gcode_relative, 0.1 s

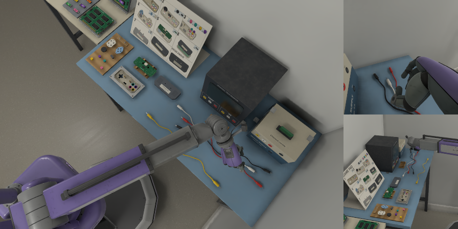R 632 -424 91, 38 -43 -82, -75 -67 0, 9, tips 18 28 104, 18 67 105, 7 37 86, -9 31 78, -19 32 71. Base. Camera 370 -277 1056, 22 21 -95, 64 -77 -2

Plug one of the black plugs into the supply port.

G91 G1 X0.8 Y-4.5 Z-1.4 A0.5 B-0.2 C0.0 S9.1
